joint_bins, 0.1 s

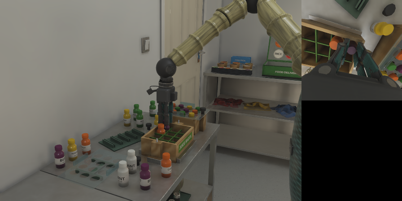R joints 142 41 21 113 -60 -53 47, 673 -328 925, 1 2 -100, -14 -99 -2, 23. Torso joints 587. Base. Camera 316 845 1399, 33 -90 -30, -94 -34 -1

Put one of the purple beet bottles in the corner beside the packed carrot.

128 128 128 128 128 128 128 76 128 128 128 128
